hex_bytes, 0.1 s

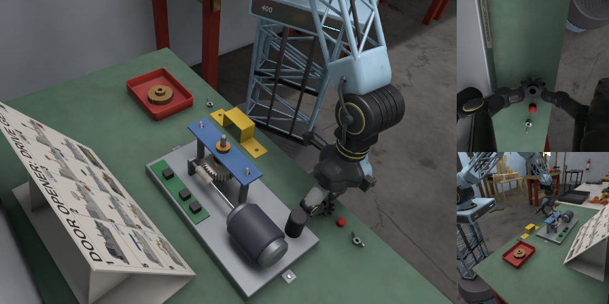R 261 652 435, 1 100 0, 79 0 61, 27, tips 0 -27 158, 30 123 159, 0 24 160, -30 125 157. Camera 676, 5 75 66, 100 -7 0

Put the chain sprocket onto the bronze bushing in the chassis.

8047FE806800800800D20800800800800800800800800800800800800
